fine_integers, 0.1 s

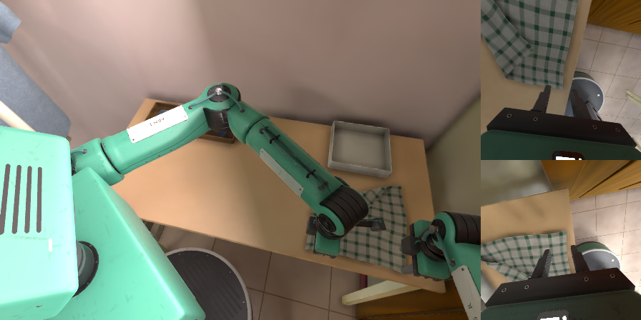R 577 -374 72, 1 -1 -100, -83 -56 -1, 41. L 455 -205 71, -1 0 -100, -83 -55 1, 41. Base. Camera 211 -235 751, 32 44 -84, 75 -66 -6
57651,-37441,7160,27725,-14767,194,4073,45544,-20526,7138,27659,-14838,-138,4061,0,0,0

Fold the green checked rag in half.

57581,-37524,6333,27519,-15279,180,4073,45643,-20476,6340,27966,-14379,42,4061,2,-9,-2
